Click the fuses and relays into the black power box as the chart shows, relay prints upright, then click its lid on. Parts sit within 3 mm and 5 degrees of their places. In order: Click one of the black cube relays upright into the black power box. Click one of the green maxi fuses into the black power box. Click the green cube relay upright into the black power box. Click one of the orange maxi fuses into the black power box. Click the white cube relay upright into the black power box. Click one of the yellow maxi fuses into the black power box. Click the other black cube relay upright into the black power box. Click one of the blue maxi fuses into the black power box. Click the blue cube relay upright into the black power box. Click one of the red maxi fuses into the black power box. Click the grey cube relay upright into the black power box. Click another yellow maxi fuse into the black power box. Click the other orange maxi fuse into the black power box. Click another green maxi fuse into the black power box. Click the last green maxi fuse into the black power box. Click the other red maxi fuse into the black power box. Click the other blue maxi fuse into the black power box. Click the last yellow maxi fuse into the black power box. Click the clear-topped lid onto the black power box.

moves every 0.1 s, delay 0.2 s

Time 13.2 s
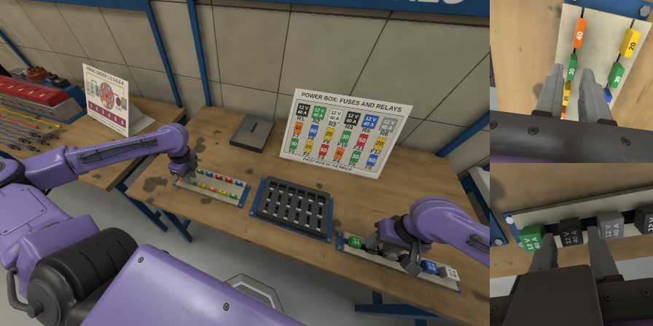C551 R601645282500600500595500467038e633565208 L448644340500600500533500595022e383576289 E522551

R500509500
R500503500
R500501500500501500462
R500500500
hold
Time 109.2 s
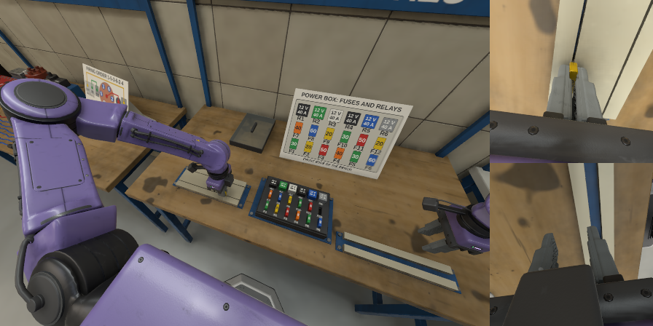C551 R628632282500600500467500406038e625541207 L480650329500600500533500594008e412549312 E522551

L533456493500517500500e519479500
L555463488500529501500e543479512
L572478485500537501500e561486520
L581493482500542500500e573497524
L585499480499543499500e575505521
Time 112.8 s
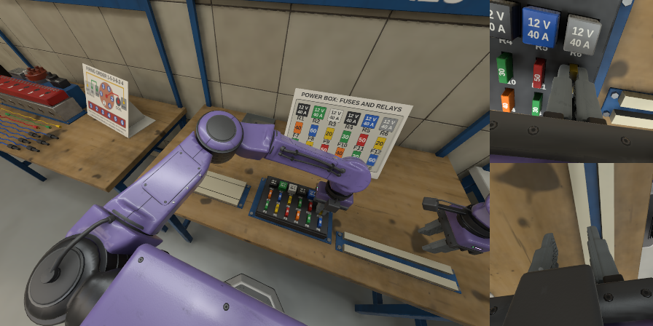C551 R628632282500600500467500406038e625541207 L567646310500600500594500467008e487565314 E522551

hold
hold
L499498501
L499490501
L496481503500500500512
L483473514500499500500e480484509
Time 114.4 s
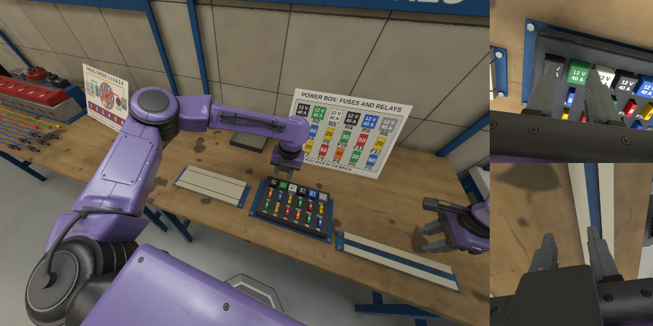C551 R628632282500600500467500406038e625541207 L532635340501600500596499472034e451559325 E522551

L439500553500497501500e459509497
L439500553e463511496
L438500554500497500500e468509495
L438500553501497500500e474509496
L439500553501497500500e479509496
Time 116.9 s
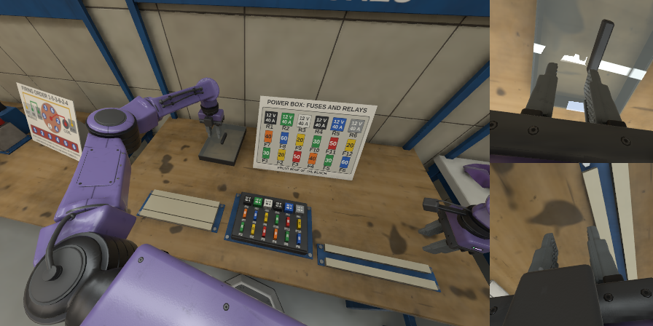C551 R628632281500600499467499406038e623541205 L466639396500600499598500481034e422570319 E522551

L495497496
hold
hold
hold
hold
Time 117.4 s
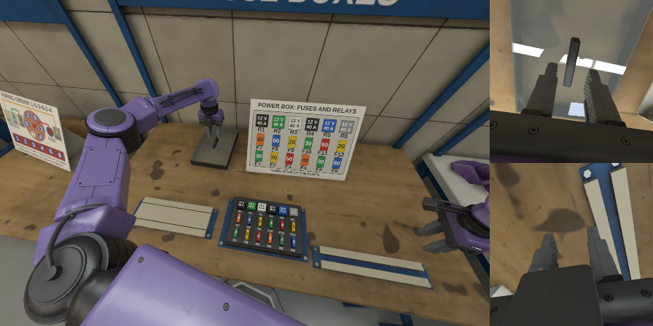C551 R629632283500600500467500406038e625541207 L466638397500600500598500482034e426570325 E522551

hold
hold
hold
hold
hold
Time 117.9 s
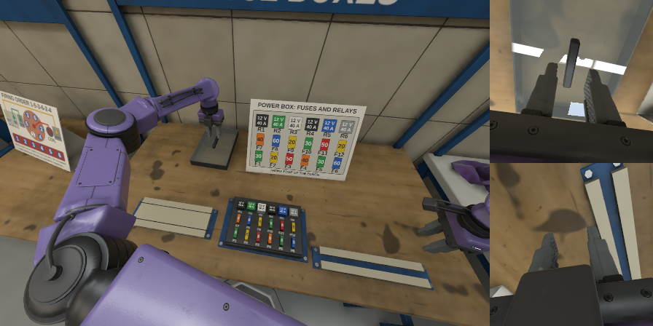C551 R628632282500600500467500406038e625541207 L466638396500600500598500482034e425570324 E522551

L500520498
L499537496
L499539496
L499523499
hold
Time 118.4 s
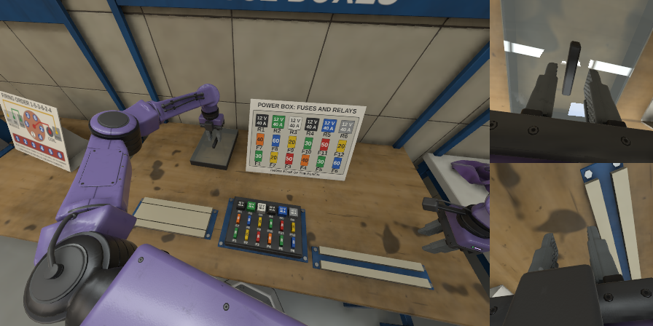C551 R628632282500600500467500406038e625541207 L465645396500600500598500482034e425572324 E522551

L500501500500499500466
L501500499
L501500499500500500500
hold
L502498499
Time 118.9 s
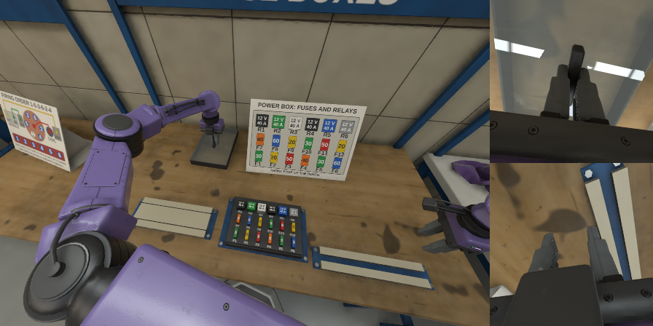C551 R628632282500600500467500406038e625541207 L465649396500600500598500482011e426574324 E522551

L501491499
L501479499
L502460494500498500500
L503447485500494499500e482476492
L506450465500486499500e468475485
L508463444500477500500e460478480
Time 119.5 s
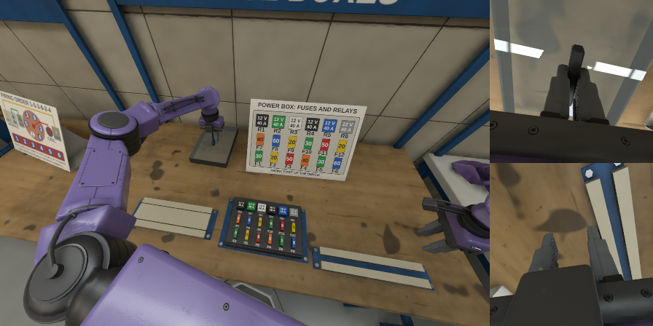C551 R628632282500600500467500406038e625541206 L465644395499600500598501482011e425571323 E522551

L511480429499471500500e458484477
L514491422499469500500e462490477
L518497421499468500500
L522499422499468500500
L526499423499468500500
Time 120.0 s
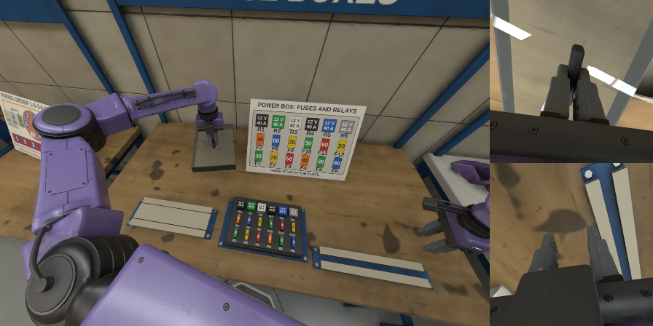C551 R628632282500600500467500406038e625541207 L469630373500600501599500514011e409563315 E522551

L530499424499468500500
L534499426499468500500
L537499428499468500500e516483506
L542499431499468500500
L546499433499468499500
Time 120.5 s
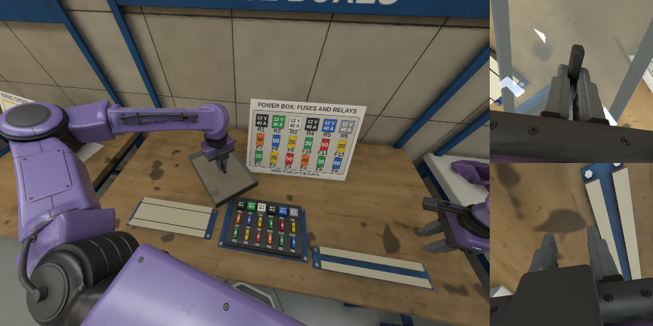C551 R628632282500600500467500406038e625541207 L481629341500600501581499558011e404558311 E522551

L551499437499468499500
L553499440499468499500e563468512
L555501446500469500500e570471510
L553503453500472500500e570477505
L544510464500478499500e561487503
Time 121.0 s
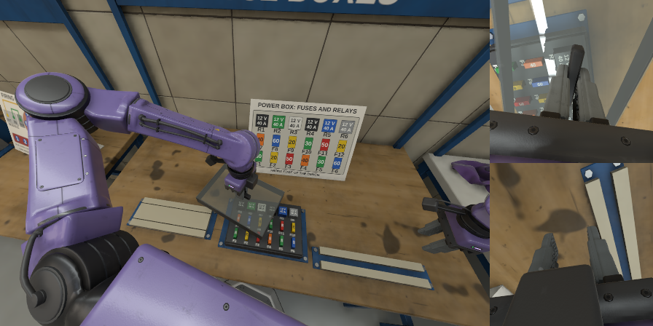C551 R628632282500600500467500406038e625541207 L501630314500600500545500589011e422546316 E522551

L532517475499484499500
L517519486
L507516495
L501509499500499499500
L500504500
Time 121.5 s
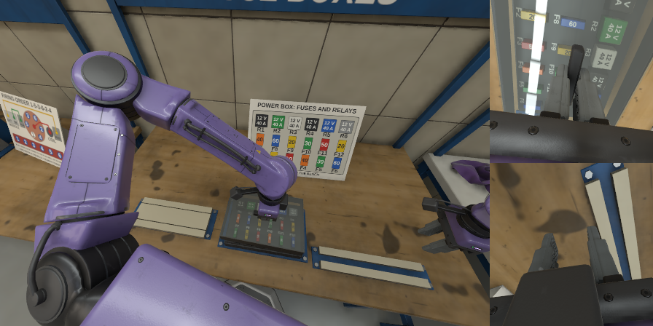C551 R628632282500600500467500406038e624541207 L518635300499600500516500599011e445541319 E522551

hold
hold
hold
hold
hold
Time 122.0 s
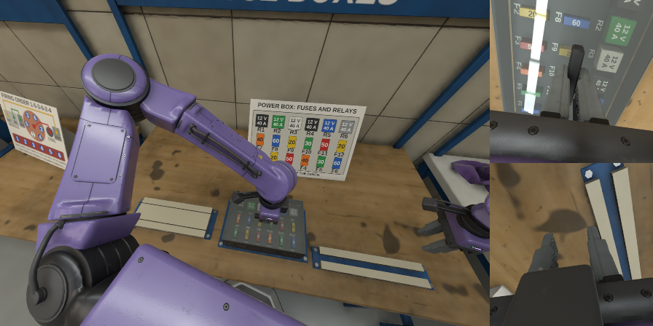C551 R628632282500600500467500406038e625541207 L518637299500600500515500599011e447542319 E522551

L501499500
L503500500500499500500
L503503500
L501506500
L500507500
L499505500
L500503500
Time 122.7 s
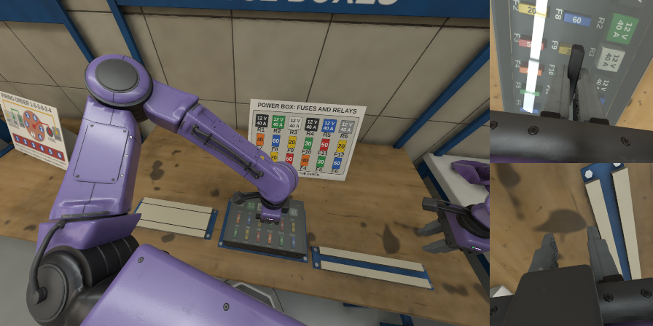C551 R628632282500600500467500406038e625541207 L519638299500600500514500599011e448542319 E522551

hold
L500500500
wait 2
L500505500
L500509500
L500513500
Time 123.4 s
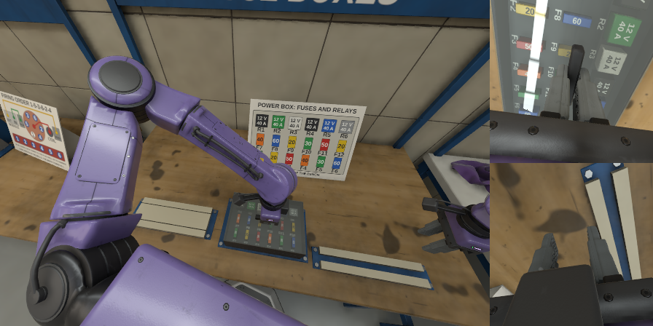C551 R628632282500600500467500406038e625541207 L519640299500600500514500599011e449543319 E522551

L500515500
L500515500
L500513500
L500505500e500505502
L500498500
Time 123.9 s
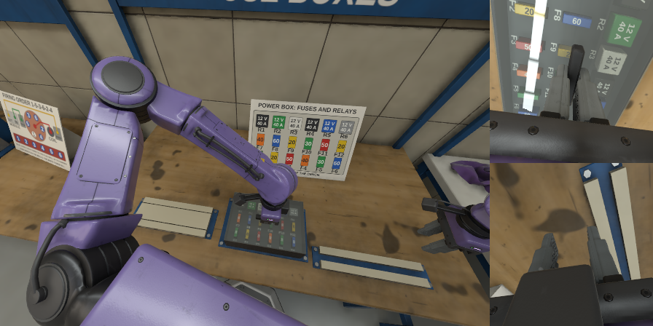C551 R629632283500600500467500406038e625541208 L520640300500600500514500599011e450543320 E522551

L500496500
hold
L500495500
hold
hold
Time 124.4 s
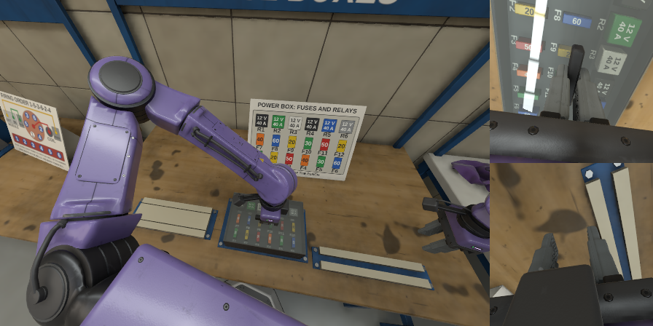C551 R628632282500600500467500406038e625541206 L519640299500600500514500599011e448543319 E522551

L500496500500500500523
hold
hold
hold
L499499500
L499491500
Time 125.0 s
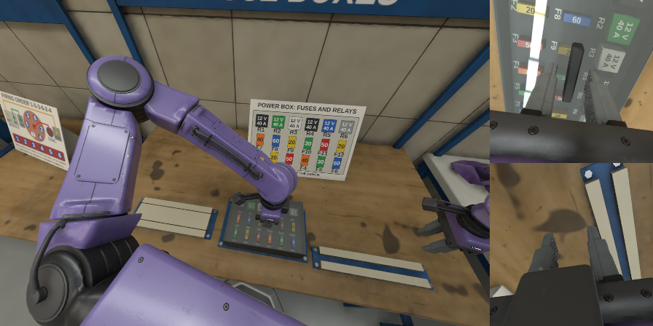C551 R628632282500600500467500406038e625541207 L519639300501600500514500599034e448543320 E522551

L497480502
L484470515e469491494
L469465530e448495492
L453470545e432504491
L444478553e428512488
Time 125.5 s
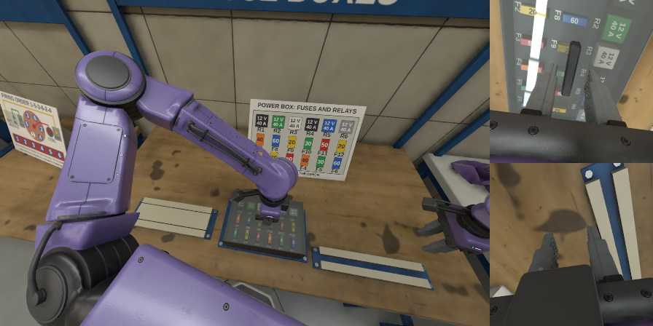C551 R628632282500600500467500406038e625541207 L518633301500600500514500599034e444540318 E522551

L440488556e431520486
L441493556e438524484
L446497551e449524484
L453498545e461521485
L464500533e474515489
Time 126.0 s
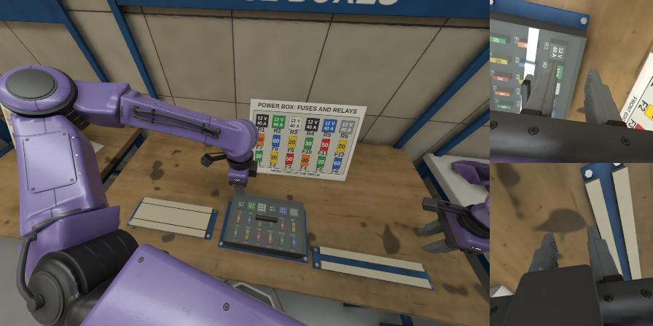C551 R628632282500600500467500406038e625541207 L496624322501600500514500599034e415545312 E522551

L476500523e485510493
L487500512
hold
hold
hold
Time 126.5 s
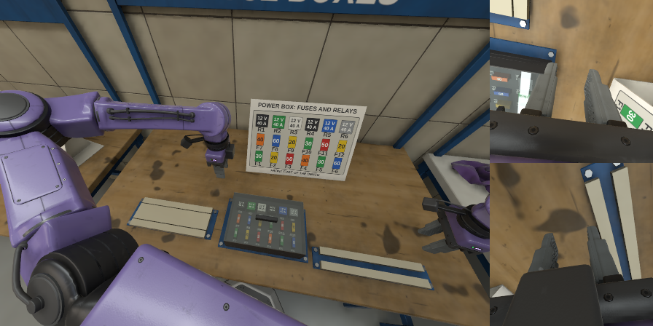C551 R628632282500600500467500406038e625541207 L481623335501600500514500599034e403552308 E522551

hold
hold
hold
hold
L501501500
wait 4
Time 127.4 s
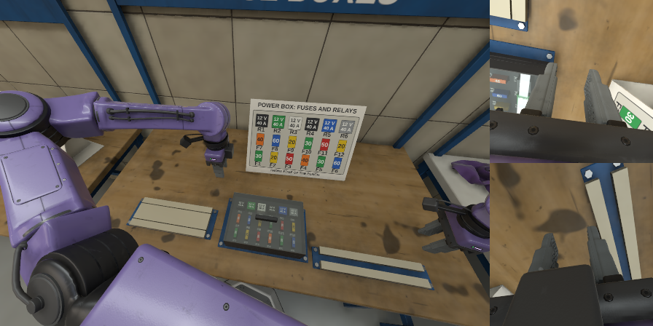C551 R628632282500600500467500406038e625541207 L481624336500600500514500599034e403552308 E522551

hold
hold
hold
hold
hold
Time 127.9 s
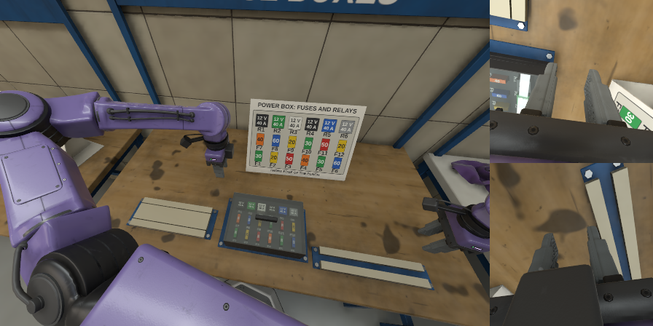C551 R628632282500600500467500406038e625541207 L481624336500600500514500599034e403552308 E522551

hold
hold
hold
hold
hold
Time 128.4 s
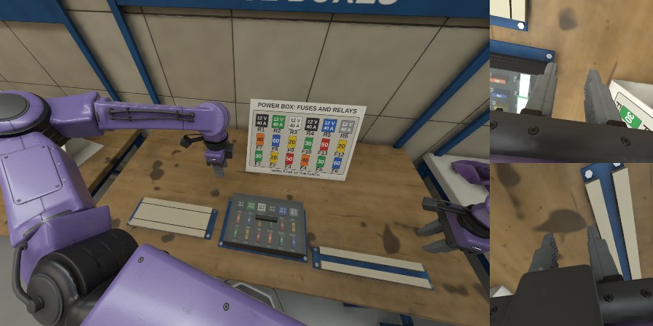C551 R628632282500600500467500406038e625541207 L481624336500600500514500599034e403552308 E522551

done
